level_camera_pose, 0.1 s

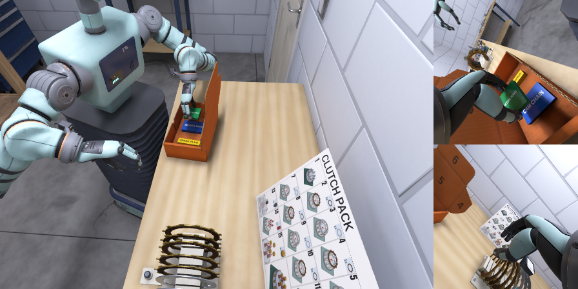R -213 477 331, 37 93 2, 93 -37 4, 26, tips 13 20 104, 18 59 105, 4 59 105. L -105 646 698, 22 98 -4, 18 0 98, 53, tips 13 -5 105, 18 -71 106, 4 -72 105. Base. Camera 745, -1 77 64, 100 1 0
R447619333537593502593463504026t500500500i500500500m500500500 L474661425522598496518500598053t500500500i500500500m500500500 B500500500

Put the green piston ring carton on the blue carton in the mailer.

Rm499500500 L474671425522598496518500598039t500491500i500506500m500504500
